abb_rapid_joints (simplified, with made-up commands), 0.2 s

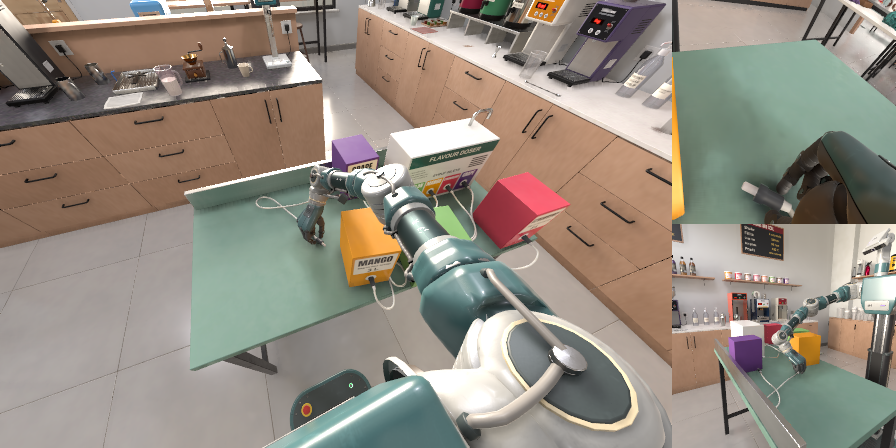R joints 72 19 -114 33 -41 78 72, 561 -148 14, -17 -11 -98, -38 92 -4, 8, tips 15 30 124, 16 62 124, 6 44 74, -10 40 66, -21 39 59. Torso joints 837. Base. Camera 124 -33 690, 55 -24 -80, -40 -92 0
MoveAbsJ [71.9,19.3,-114.1,33.2,-40.6,78.4,72.5], v10, fine, tool0;
g_MoveTo 7.7;
Set_thumb [15.4,30.3,123.6];
Set_index [15.5,62.4,124.4];
Set_middle [6.3,43.5,74.0];
Set_ring [-9.9,40.1,65.7];
Set_little [-21.4,39.0,59.5];
Set_torso [836.7];
Set_base [0.0,0.0,0.0];

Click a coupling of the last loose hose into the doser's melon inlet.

MoveAbsJ [70.7,18.0,-113.9,30.3,-40.6,79.0,71.2], v60, fine, tool0;
g_MoveTo 11.0;
Set_thumb [15.4,28.0,124.1];
Set_index [15.0,65.5,124.7];
Set_middle [6.3,43.5,74.4];
Set_ring [-9.9,40.2,66.2];
Set_little [-21.0,39.0,59.9];
Set_base [-0.2,0.1,0.0];
